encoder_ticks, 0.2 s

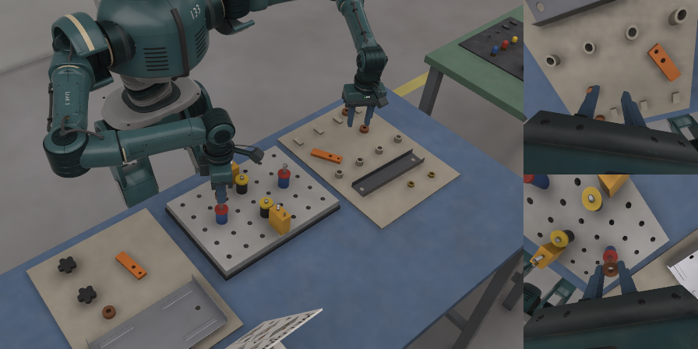R joints 86 32 -88 103 -93 91 10, 441 -102 985, 0 0 -100, 87 -50 0, 25. L joints 91 76 -104 103 88 -77 -3, 412 403 925, 0 -1 -100, -51 -86 1, 40. Torso joints 430. Base. Camera 1176 -602 1971, -53 45 -72, 63 78 3
3032,2417,1049,3218,994,3081,2166,25,3081,2909,864,3225,3044,1174,2017,40,430,0,0,2048

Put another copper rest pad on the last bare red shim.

3031,2417,1049,3218,994,3081,2166,0,3054,2947,861,3182,3038,1201,1939,40,430,0,0,2048
